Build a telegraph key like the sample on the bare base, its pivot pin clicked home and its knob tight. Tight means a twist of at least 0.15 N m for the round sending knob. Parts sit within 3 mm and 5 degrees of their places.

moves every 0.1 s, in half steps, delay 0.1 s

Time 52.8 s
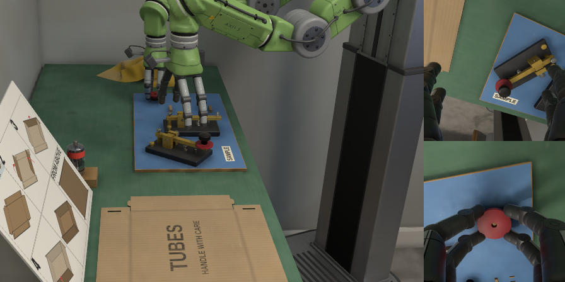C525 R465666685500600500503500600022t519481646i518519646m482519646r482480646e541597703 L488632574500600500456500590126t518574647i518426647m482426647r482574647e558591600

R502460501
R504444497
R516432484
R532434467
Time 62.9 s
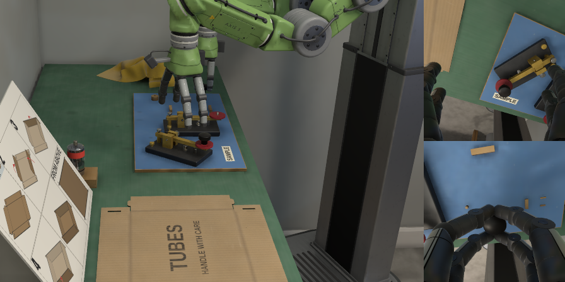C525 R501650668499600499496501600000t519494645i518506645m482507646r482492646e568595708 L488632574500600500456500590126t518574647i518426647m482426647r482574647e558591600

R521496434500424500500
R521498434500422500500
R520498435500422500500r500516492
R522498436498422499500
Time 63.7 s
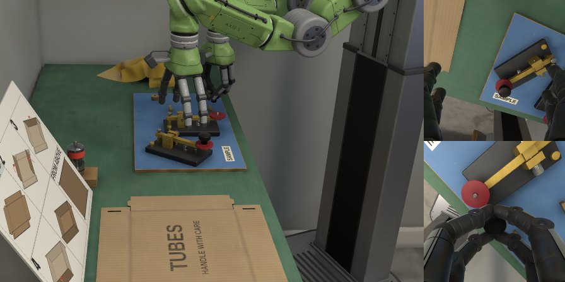C525 R509648642500600501410500543000t519494645i518506645m482507645r482493646e560591699 L488632574500600500456500590126t518574647i518426647m482426647r482574647e558591600

R511506467498460499500
R507512483497478501500
Rt500507497i500489495m500488495r500513494
Rt500505498i500491496m500491496r500511495
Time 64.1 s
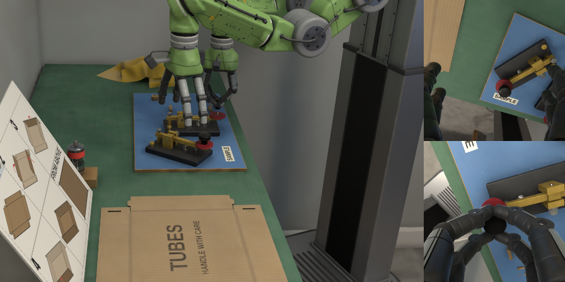C525 R511650634500600500401500513000t519494645i518506645m482507645r482493646e558590695 L488632573500600500456500590126t518574647i518426647m482426647r482574647e558591600

hold
R502500501
R502502501m500490496
R502504501
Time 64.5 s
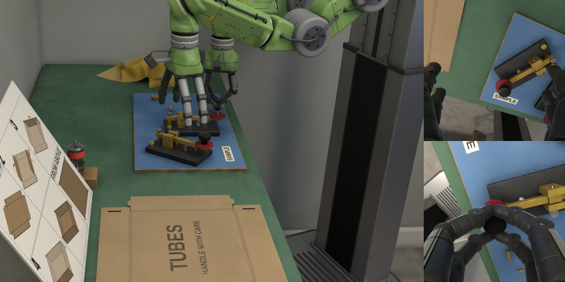C525 R511650634500600499401500512000t519494645i518506645m482507646r482493646e558591695 L488632574500600500456500590126t518574647i518426647m482426647r482574647e558591600

R501508503
R501510503
R501510503
R502508501
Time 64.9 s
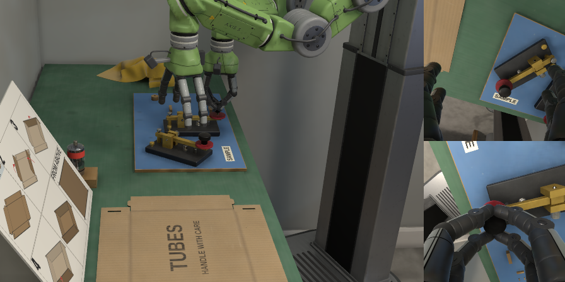C525 R511652634500600499401500512000t519494645i518506645m482507646r482492646e558591695 L488632574500600500456500590126t518574647i518426647m482426647r482574647e558591600

R502508501
hold
Rt499506497i500490495m500490495r500513494
Rt499508497i500489495m500488495r500514494
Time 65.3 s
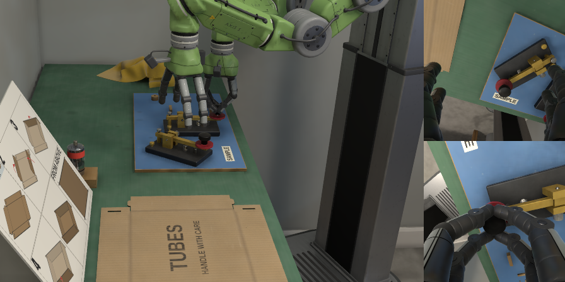C525 R511653634500600499401500512000t519494645i518506645m482506646r482492646e558592695 L488632574500600500456500590126t518574647i518426647m482426647r482574647e558591600

Rt499509496i500487494m500487493r500516493
R502502501502506501500i500486493m500486493r500517492
R502502501500544500500
R501502503500586500500
R501502503500608500500
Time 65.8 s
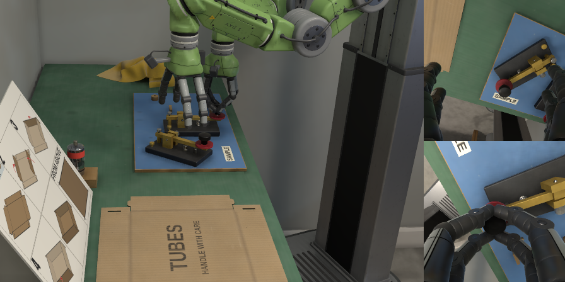C525 R511653634500600500405500532000t519494645i518506645m482506645r482493646e558592695 L488632574500600500456500590126t518574647i518426647m482426647r482574647e558591600

R501502503500612500500
R501502503500612500500
R501502503500614500500
R501502503500614500500
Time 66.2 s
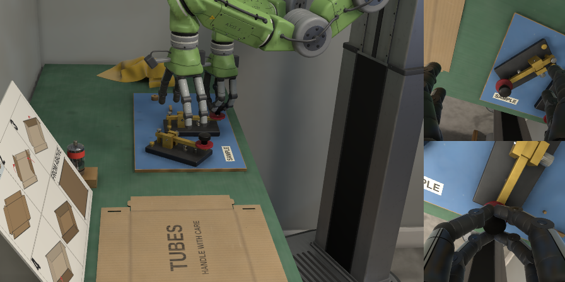C525 R511653634500600500456500590000t519494645i518506645m482506645r482493646e558595695 L488632574500600500456500590126t518574647i518426647m482426647r482574647e558591600

R501502503500614500500
R502502501500614500500
R502502501500612500500
R501502503500612500500
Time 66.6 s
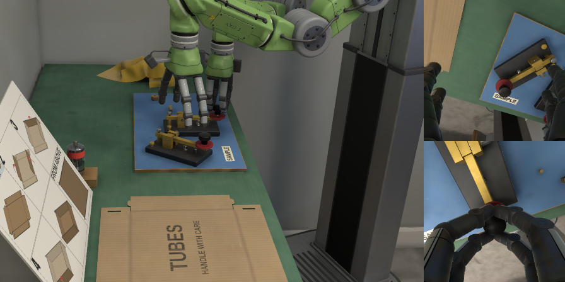C525 R511653634500600500534501594000t519494645i518506645m482506645r482493646e558598695 L488632574500600500456500590126t518574647i518426647m482426647r482574647e558591600

R501502503500612500500
R501502503501614498500
R501502503501614498500
R503502504500614500500
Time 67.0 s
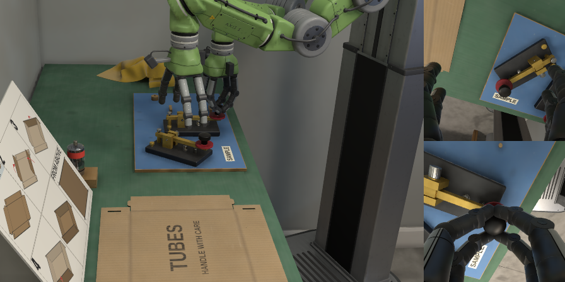C525 R511653634500600500591500542000t519494645i518506645m482506645r482493646e558601695 L488632574500600500456500590126t518574647i518426647m482426647r482574647e558591600

R503502502500614500500
R502502501500614500500
R502502501500612500500
R503502504500614500500
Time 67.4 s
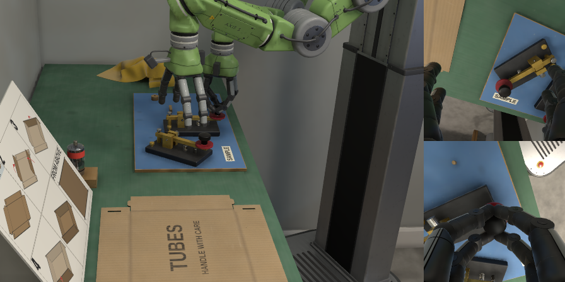C525 R511653634500600500593500463000t519494645i518506645m482506645r482493646e558603694 L488632574500600500456500590126t518574647i518426647m482426647r482574647e558591600

R501500503500612500500
R502502501501614498500
R502502501498614499500
R501500503500612500500
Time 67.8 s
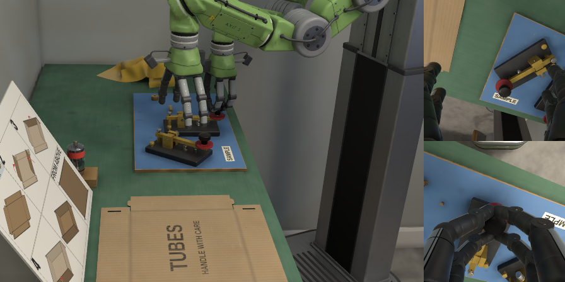C525 R511653634500600500538500407000t519494645i518506645m482506645r482493646e557606694 L488632574500600500456500590126t518574647i518426647m482426647r482574647e558591600

R501500503500612500500
R502502501500612500500
R502502501498612499500
R501500503498612499500
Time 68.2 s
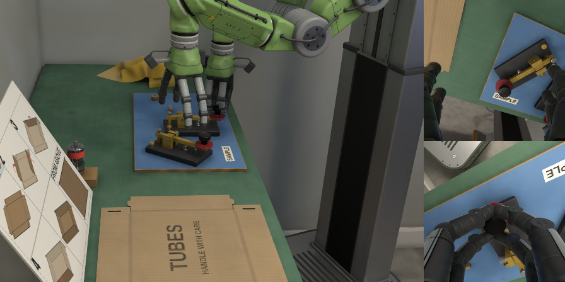C525 R511653634500600500460500408000t519494645i518506645m482506645r482493646e557608693 L488632574500600500456500590126t518574647i518426647m482426647r482574647e558591600

R501500503500612500500
R502502501500612500500
R502500501500604500500
R501500503500566500500
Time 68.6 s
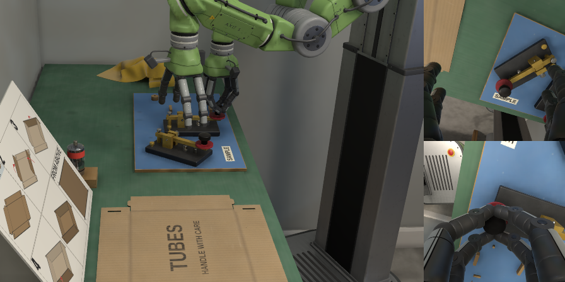C525 R511653634500600500406500465000t519494645i518506645m482506645r482493646e557609693 L488632574500600500456500590126t518574647i518426647m482426647r482574647e558591600

R501500503500526500500
hold
hold
R502500501500500500500
Rt499504498i500492496m500492496r500510495
